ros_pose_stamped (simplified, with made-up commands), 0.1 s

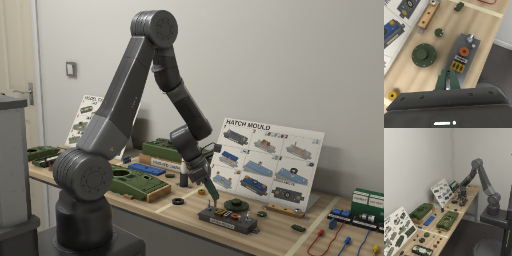R 510 -92 77, 30 -40 -86, -80 -59 0, 9. Base. Camera -489 -840 593, 74 64 -22, 66 -75 2
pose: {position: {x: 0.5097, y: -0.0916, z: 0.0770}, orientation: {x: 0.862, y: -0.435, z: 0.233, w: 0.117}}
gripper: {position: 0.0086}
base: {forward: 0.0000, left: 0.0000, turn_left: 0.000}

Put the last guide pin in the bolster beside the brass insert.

pose: {position: {x: 0.5122, y: -0.0962, z: 0.0716}, orientation: {x: 0.862, y: -0.435, z: 0.233, w: 0.117}}
gripper: {position: 0.0000}
base: {forward: 0.0000, left: 0.0002, turn_left: 0.000}
